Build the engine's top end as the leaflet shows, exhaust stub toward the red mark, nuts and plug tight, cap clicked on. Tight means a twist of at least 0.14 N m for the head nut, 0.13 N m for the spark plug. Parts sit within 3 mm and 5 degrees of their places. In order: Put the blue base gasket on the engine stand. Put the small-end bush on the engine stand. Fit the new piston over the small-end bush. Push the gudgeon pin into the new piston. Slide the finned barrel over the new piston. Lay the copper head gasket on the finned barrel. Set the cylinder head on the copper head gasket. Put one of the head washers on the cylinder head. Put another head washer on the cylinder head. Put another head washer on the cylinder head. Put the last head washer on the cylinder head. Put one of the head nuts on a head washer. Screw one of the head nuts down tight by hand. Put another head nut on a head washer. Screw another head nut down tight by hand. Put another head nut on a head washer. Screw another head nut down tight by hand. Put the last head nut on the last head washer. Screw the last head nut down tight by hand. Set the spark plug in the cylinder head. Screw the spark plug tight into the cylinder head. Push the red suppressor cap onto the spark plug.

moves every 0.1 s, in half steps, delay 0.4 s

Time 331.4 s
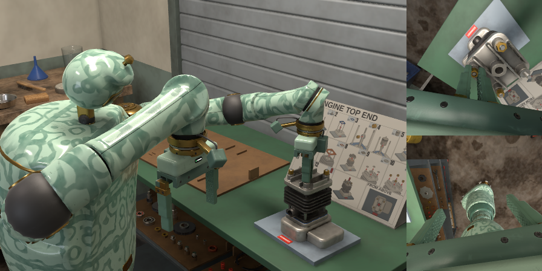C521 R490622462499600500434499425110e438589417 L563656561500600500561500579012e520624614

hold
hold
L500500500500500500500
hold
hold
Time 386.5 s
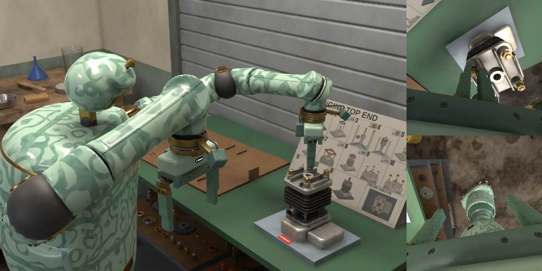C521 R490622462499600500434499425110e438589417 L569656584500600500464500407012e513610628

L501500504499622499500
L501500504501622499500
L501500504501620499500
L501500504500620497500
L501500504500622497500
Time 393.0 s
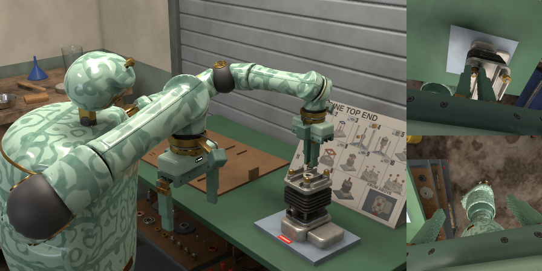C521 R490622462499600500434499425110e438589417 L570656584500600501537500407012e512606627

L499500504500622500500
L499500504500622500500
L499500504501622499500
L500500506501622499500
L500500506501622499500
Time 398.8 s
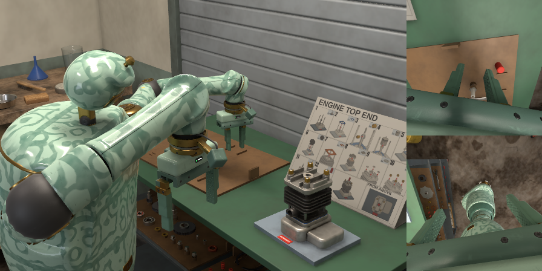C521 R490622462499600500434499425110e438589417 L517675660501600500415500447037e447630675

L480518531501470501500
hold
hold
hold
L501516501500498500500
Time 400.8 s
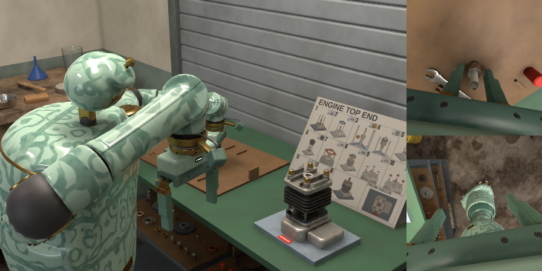C521 R490622462499600499434499425110e438589417 L505698680500600500466500406037e434635674

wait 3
L500472497
L506446489500496500500
L523434455500486500500
L542436420499476501500e549476505
L554440398499468501500e565478504
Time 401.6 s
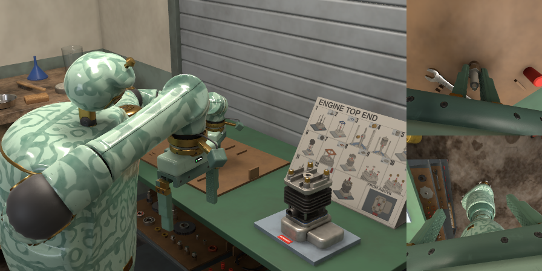C521 R490622462499600499434499425110e438589417 L505696680500600500466500406020e434635675

L558442391499464501500e581478500
L558444388499464501500e593480493
L560444389499464501500e596486487
L561444388499464501500e605492479
L560442389500464500500e609496469
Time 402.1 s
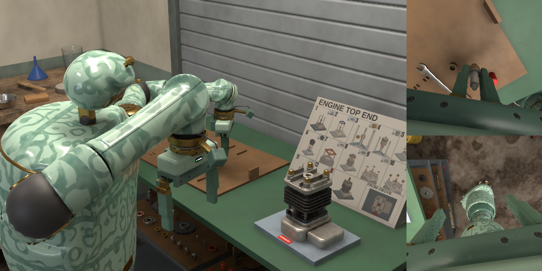C521 R490622462499600499434499425110e438589417 L516680660500600501488501401020e446629675

L560442389499464499500
L560442389499464499500
L560442386500462500500
L560442389500464500500
L560442389500464500500
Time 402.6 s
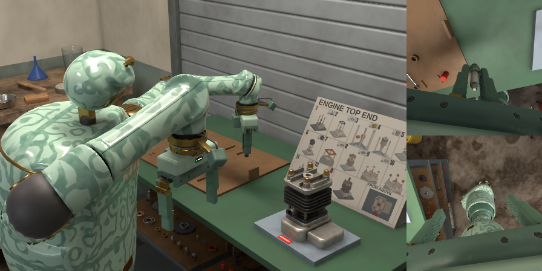C521 R490622462499600499434499425110e438589417 L533666632500600500520500402020e473626669

L560442389499464499500
L560448386499462499500
L560458386499462499500
L563472384500462497500
L561486388500462497500
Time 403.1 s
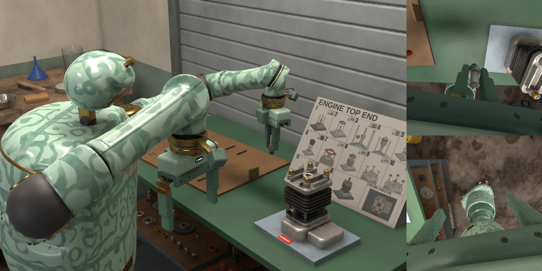C521 R490622462499600499434499425110e438589417 L549651603499600500550501413020e500618650

L548508414500472497500
L530522448499482499500
L513520479
hold
hold
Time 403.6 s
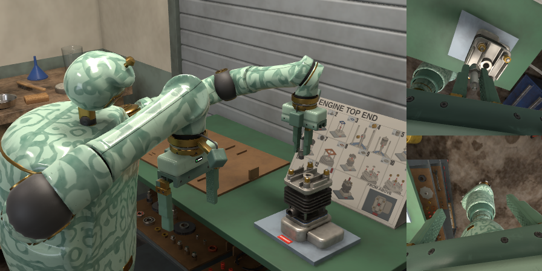C521 R490622462499600499434499425110e438589417 L564645575499600501574501433020e515609623

hold
L500500500
L500504500
L497508500500500497500
L497510500
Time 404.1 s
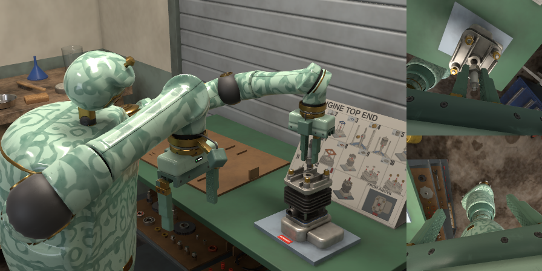C521 R490622462499600499434499425110e438589417 L566648572500600500577500436020e516611621

L499510501
L499510501
L499510501
L500510500
L500510500
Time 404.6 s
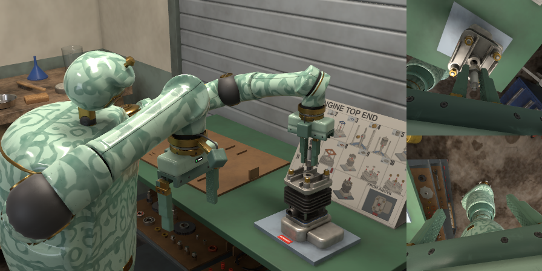C521 R490622462499600500434499425110e438589417 L566650572501600500577499436020e516612622

L499510499
L497510500
L497510500e503512500
L499508501e503514500
L499510501
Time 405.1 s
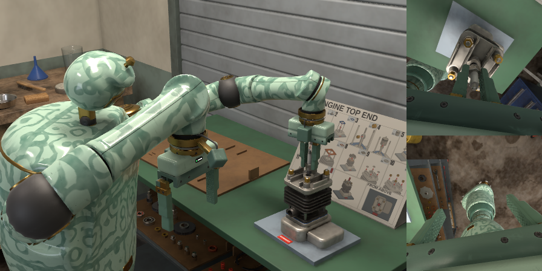C521 R490622462499600500434499425110e438589417 L566653572501600500577499436020e516614622

L499510501
L501506501
L499498501
hold
hold
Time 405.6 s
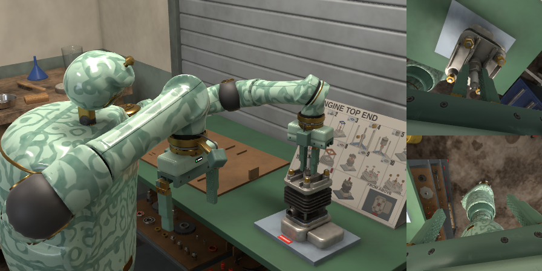C521 R490622462499600500434499425110e438589417 L566655572501600500577500436020e517616622

hold
hold
hold
hold
hold
hold
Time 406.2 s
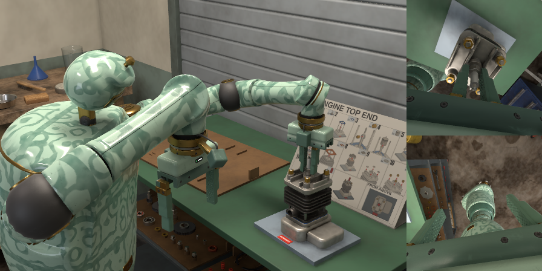C521 R490622462499600500434499425110e438589417 L566655572501600500577499436020e516616623

L500498503500548500500
L500498503500596500500
L500498503500618500500
L500498503500620500500
L501498501499620499500
L501498501499620499500
L501498501500620497500e501516496
L501498501499622499500e500506500
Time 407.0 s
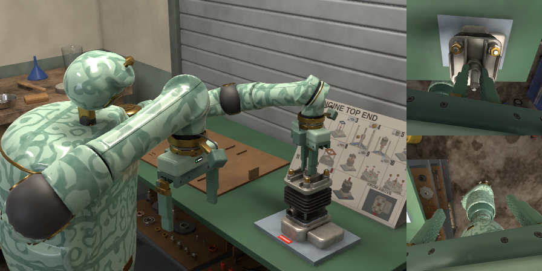C521 R490622462499600500434499425110e438589417 L566655572500600500522500403020e517621622

L501498501499622499500e500500500
L501498501499622499500e500502500
L501498501499622499500e500502500
L501498501499620499500e500502500
L501498501497620497500e500502503
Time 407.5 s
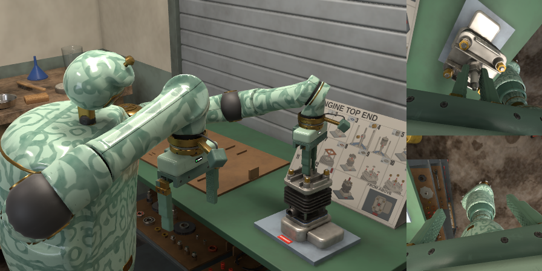C521 R490622462499600500434499425110e438589417 L566655572500600500418500443020e518624620

L501498501497620497500e500502503
L501498501499620499500e499498504
L500498500499622499500e500500500
L500498500499620499500e500502500
L500498500499622499500e500502500
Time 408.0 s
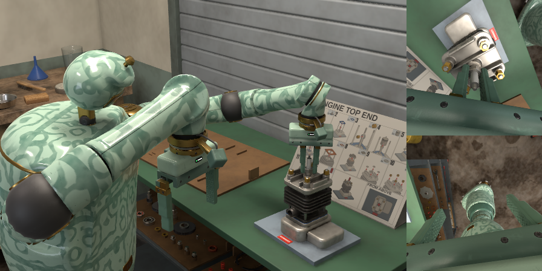C521 R490622462499600500434499425110e438589417 L566656572500600500407500536020e518624620

L500498500499620499500e499498504
L500498500499622499500e497500506
L499498501499620499500e499502504
L499498501499622499500e499504504
L499498501497620500500e500508500
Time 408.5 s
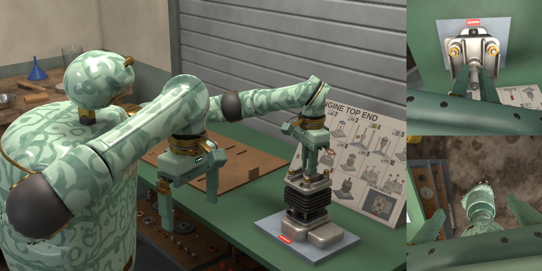C521 R490622462499600500434499425110e438589417 L566656572500600501488499599020e518624620

L500498503497612500500e500506500
L500498503497572500500
L500498503497528500500
hold
hold
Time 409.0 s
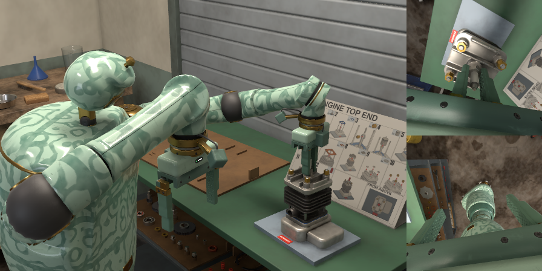C521 R490622462499600500434499425110e438589417 L566656572500600501582499557020e518625620

hold
L499498501500500500500
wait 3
L499498501500500500500
hold
hold
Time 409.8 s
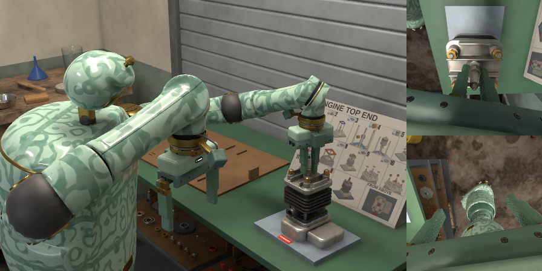C521 R490622462499600500434499425110e438589417 L566656572500600500593500537020e518625620

hold
L499498501500490500511
L499498501500448500500
L500498503499406501500
L501498501499384501500
L499500501500378500500
L497498500500378500500
L497498500500378500500
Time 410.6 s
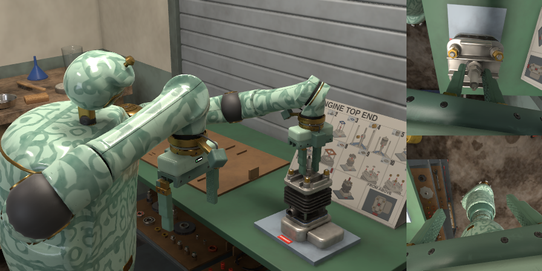C521 R490622462499600499434499425110e438589417 L566656572500600500582500558031e518623621

L500498500500378500500
L500498500500380500500
L499498501499380501500
L499498501499380501500
L499498501500380503500
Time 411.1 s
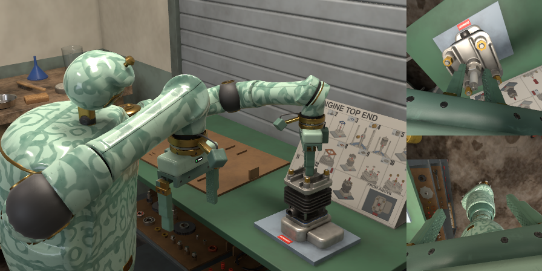C521 R490622462499600500434499425110e438589417 L566656572501600500486500599031e516615623

L499498499501378501500
L499498499500380500500
L500498500500380500500
L499498501499378501500e492468494
L499498501499378501500
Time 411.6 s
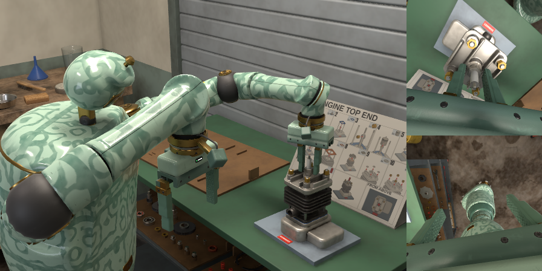C521 R490622462499600499434499425110e438589417 L566656573500600500406500534031e515608622

L497498500500378500500
L500498500501378501500
L500498500500378500500e499492496
L500498500499380501500
L499500501499380501500e499502504
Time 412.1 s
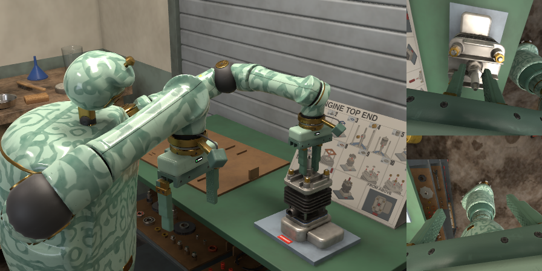C521 R490622462499600500434499425110e438589417 L566656573501600500426500432031e512600621

L499500501500378500500e501504501
L497500500500380500500e499502504
L497498500500386500500e501500499
L499498501499426501500
L500498500500472500500
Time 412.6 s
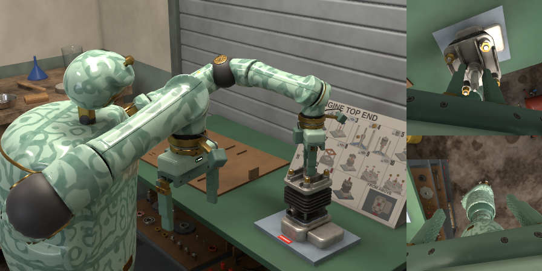C521 R490622462499600499434499425110e438589417 L566655572500600500526500403031e512598620

L500498500500496500500
hold
L499500501500500500469
L499500501500502500500
L500500500500510500500
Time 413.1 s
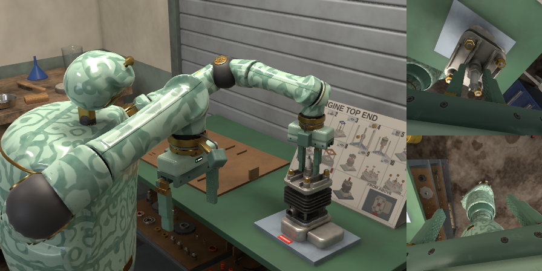C521 R490622462499600499434499425110e438589417 L566656572500600500579500439031e512598620

L500500500500550500500
L500500500499592499500
L500500500499616499500
L499500501500618500500
L499500501499620499500
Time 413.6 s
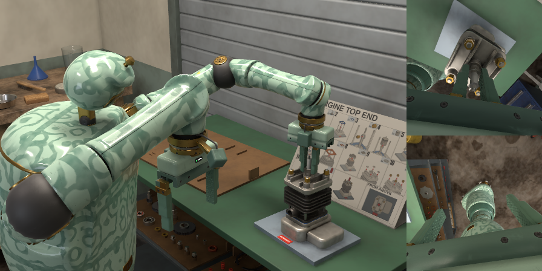C521 R490622462499600500434499425110e438589417 L566655572500600500575500434020e512599621

L499500501499620499500
L499500501499622499500
L499500501499622499500
L499500501499622499500
L499500501499622499500
